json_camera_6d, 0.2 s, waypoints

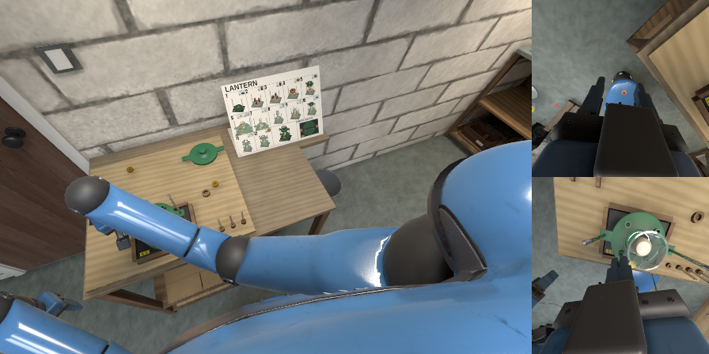R -374 130 656, -14 42 90, 73 -57 38, 5. L -538 378 629, -8 53 84, 52 -70 49, 54. Base. Camera 815, 0 -56 -83
{"right": {"position": [-0.374, 0.130, 0.656], "rotation": [-0.668, -0.708, 0.228, 0.730, -0.566, 0.383], "gripper": 0.005}, "left": {"position": [-0.538, 0.378, 0.629], "rotation": [-0.848, -0.481, 0.221, 0.524, -0.698, 0.488], "gripper": 0.054}, "base": [0.000, 0.000, 0.000]}

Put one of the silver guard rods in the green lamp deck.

{"right": {"position": [-0.375, 0.130, 0.656], "rotation": [-0.668, -0.709, 0.227, 0.730, -0.566, 0.383], "gripper": 0.020}, "left": {"position": [-0.538, 0.378, 0.629], "rotation": [-0.848, -0.481, 0.222, 0.524, -0.698, 0.488], "gripper": 0.054}, "base": [0.000, 0.000, 0.000]}
